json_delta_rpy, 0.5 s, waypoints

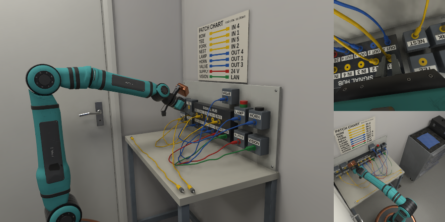R 767 33 154, 80 -7 -60, 9 100 0, 12. Camera 63 -1054 406, 45 88 -18, 89 -46 -3

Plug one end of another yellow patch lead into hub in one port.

{"arm": {"position": {"x": 21.8, "y": -1.2, "z": -1.4}, "rotation": {"roll": 0.0, "pitch": -0.1, "yaw": 0.0}, "grip": 0.00}}
